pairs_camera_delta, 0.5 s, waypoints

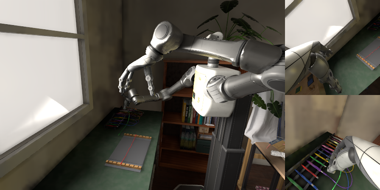R -173 128 1544, -37 88 28, -3 -32 95, 0, tips 18 43 122, 20 58 123, 7 49 68, -11 46 61. L -15 -18 650, -2 96 28, 93 12 -35, 104, tips 9 10 133, 25 -112 135, 6 -113 135, -11 -113 131. Base. Camera 718, 2 -96 -29

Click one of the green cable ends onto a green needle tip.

R: position x=+23 y=+106 z=+55 rotation rx=-2.8 ry=+16.2 rz=-0.9 thumb thumb_x=+1 thumb_y=+9 thumb_z=-4 index index_x=+1 index_y=-9 index_z=-5 middle middle_x=+0 middle_y=+0 middle_z=+0 ring ring_x=+0 ring_y=+0 ring_z=+1 | L: position x=-1 y=+0 z=+0 rotation rx=+0.0 ry=+0.0 rz=+0.0 | base forward=+0 left=+0 turn_left=+0.0
